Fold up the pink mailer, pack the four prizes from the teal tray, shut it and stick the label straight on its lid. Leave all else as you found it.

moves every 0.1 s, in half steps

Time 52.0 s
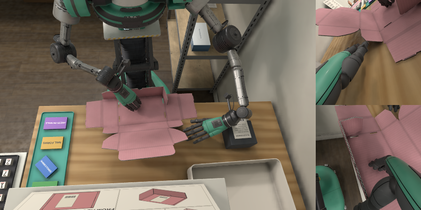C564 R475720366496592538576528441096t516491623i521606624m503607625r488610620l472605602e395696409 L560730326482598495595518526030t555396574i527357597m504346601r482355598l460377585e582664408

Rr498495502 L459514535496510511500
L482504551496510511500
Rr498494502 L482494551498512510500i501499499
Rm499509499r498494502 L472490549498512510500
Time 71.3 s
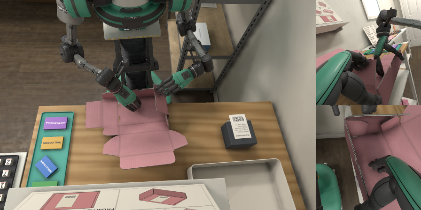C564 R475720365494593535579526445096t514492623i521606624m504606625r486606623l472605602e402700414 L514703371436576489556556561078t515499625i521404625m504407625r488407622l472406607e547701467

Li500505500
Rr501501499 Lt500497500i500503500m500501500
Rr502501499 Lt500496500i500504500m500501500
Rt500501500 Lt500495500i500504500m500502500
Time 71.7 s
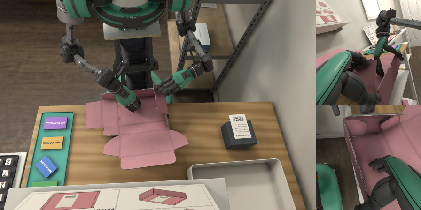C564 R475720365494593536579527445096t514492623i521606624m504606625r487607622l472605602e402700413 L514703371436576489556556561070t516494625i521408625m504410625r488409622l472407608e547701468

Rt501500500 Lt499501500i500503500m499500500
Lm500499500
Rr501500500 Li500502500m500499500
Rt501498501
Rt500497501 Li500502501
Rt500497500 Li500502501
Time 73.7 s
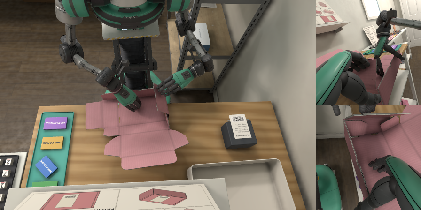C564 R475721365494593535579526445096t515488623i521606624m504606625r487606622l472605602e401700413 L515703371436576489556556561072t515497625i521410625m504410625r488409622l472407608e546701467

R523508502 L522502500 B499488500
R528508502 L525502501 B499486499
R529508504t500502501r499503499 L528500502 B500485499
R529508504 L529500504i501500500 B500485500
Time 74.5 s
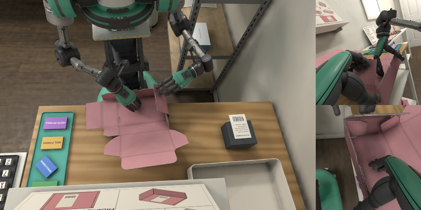C564 R475721365494593536579526445096t515489623i521606624m504606625r488607621l472605602e397701409 L515703371436576490556556561072t515497625i521411625m504410625r488409622l472407608e538699466

R521508503 L521500501 B499489500
R516508501t499500500 L516500501 B500492500
R513508500 L512500501 B500494500
R509508500r498502500 L508502498i500499500 B500496500
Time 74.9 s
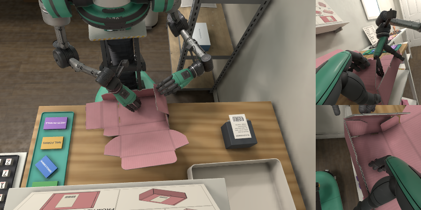C564 R475721365494593536579526445096t515488623i521606624m504606625r488607621l472605602e396701407 L514703371436576490556556561072t515497625i521410625m504410625r488409622l472407608e536699465

hold
hold
Li500498500
hold
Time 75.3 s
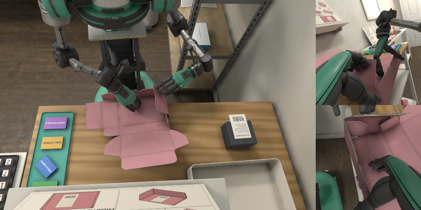C564 R475721365495593535579526445096t515488623i521606624m504606625r487606622l472605602e396701407 L514703371436576490556556561072t515497625i521410625m504410625r488409622l472407608e536699465

hold
R499500498500500500500 L492506502503492505500t500504499i500494499m500496500r500496500l500497499
L487512504505482511500t500507499i500490499m500493500r500493500l500494498
Rt501500500r500501500 L482512504504478513500t500507500i500490499m500493500
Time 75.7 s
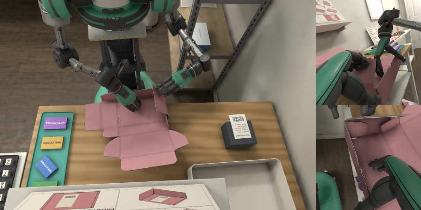C564 R475721365495594535579525445096t514488623i521606624m504606625r486609621l472605602e396701407 L513704371434574487550557565080t515500624i521404625m504406625r488406622l472404607e532699468

Rr501499500 L481510502500478513500t501500500i500501500m500500501r500501500l500501500e465496537
Rr502498500 L482510500495480513500i500506501e477490540
L485510496493482512500t500497500i500505501m500503500r500502500l500502501e484488536
L489510492487490511500t500496500i500506500m500505500r500504500l500501500e498492519
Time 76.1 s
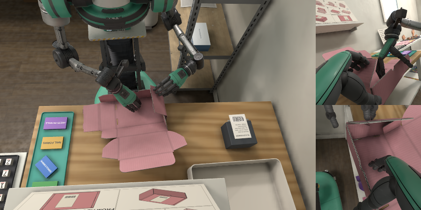C564 R475721365495593535579525445096t515488623i521606624m504606625r488607621l472605602e396701407 L509705371429566475533563570080t515500624i521405625m505405625r488406622l473408608e526698476

L493506490485500510500t500499500i500501500m499500500e511496504
L498504492t500487501i500506501m500502500e512498497
L500502496496502502500t501474499i500512501m500507500l500499500e505500497
Lt501467496i499517500m500510499
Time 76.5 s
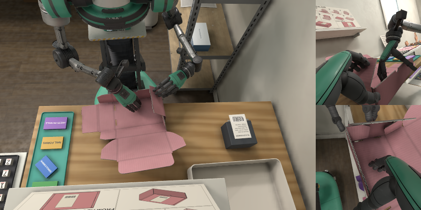C564 R475721365495593535579525445096t515488623i521606624m504606625r488607621l472605602e396701407 L509706369426560470530569565064t515488625i521410626m504409625r488409622l473408608e527697476

Lt500509499i500499499m500501500
Lt499522500i500492499
Li500488499
Lt500509500i500493499
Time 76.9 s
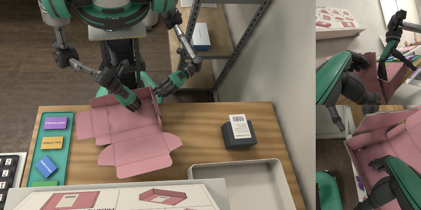C564 R475721365495593535579525445096t515488623i521606624m504606625r488607621l472605602e396701407 L509706369426560470530569565071t515496624i521410625m504410625r488409622l473407608e527697476

Lt500501500
hold
R500502500
R500506500e493498495 Li500501500
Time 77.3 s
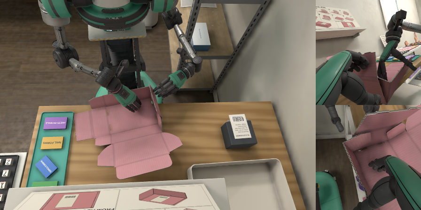C564 R475721365495593535579525445096t515488623i521606624m504606625r488607621l472605602e396701407 L509706369426561470530569565074t515497624i521406625m504410625r488409622l473407608e527697476

R500510500e487496491 Li500502501
R500514500e484494490
R498516501m499501501r499501500e488496493 Li500502501
Rt499500500e494498496 Li501502500
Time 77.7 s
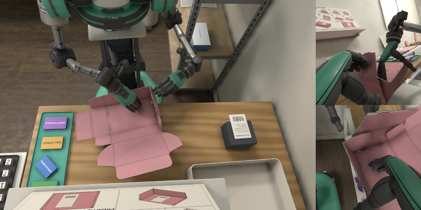C564 R475721365496594533580523444096t516488623i521606624m505605625r488605621l472605602e393700405 L508706369426561470530570565073t515497624i521408625m504410625r488409622l473407608e527697476

Li501503500
Rr498502500
Rm499503500r498503500
R498516501506496504500 L496500497t500504500i500496500m500496500r500496500l500497499
R496516495506486504500t499502500r498504500 L491498495504504500500t500507500i500492500m500493500r500493500l500494498
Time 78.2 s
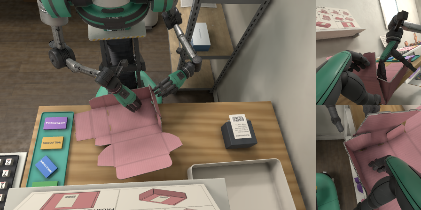C564 R475721365496594533581522446096t516487623i521606624m504605625r488605622l472605602e392700405 L508706369426561470531569565076t515499624i521408625m504408625r488407622l473406607e527697476

R492518493506478504500m499504500 L486494494508508503500t500506500i500491500
R493518490507474505500t499502500 L484492490506508504500i500493500
R493518490507474505500t499501500r498506499 L484494490506508504500
R493518490507474505500r498507498 L485494492508508503500
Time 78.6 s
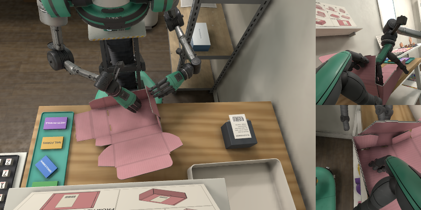C564 R474721362490595531589522461096t516489623i521606624m504606625r487605623l472605602e392698401 L504704369423560478533567567087t515504624i521400626m504403625r488402622l473404606e530698473

R494518492507478505500t498500500r498506498 L485496492508506503500t500498500i500504500m500502500r500502500l499500500
R496518497507488505500r498506498 L483500493506502504500
Rm500504500r498507498 L481502493505498502500i500504500m500501500
Rt498501500r499506498 L481504493507496501500
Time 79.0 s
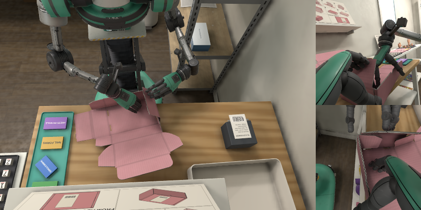C564 R473721362488595530592522467096t516488623i521606624m503606625r487607622l472605602e392697399 L500704368422560482533564570082t515502624i521404626m504405625r488404622l472406607e531698472

Rt498502500r499506498 L481506493508496503500l500498499
L483506493504496505500
Rt499504500m500505500 L485508492502494504500t500496500i500503500m500503500r500504500l500501501
R496516502r501500500 L485510492499492503500i500504500
